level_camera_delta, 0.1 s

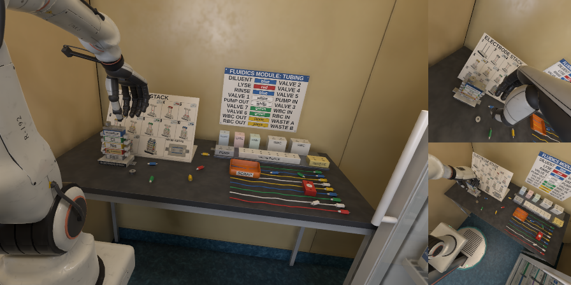R -304 257 801, 0 100 0, 15 0 99, 33, tips 21 39 176, 30 94 178, 5 94 178, -18 95 173, -39 98 155. Base. Camera 500, 3 39 92, 100 -9 0

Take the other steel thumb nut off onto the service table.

R465507526500510500499t500500500i500499500m500500500r500499500l501500500 B500500500
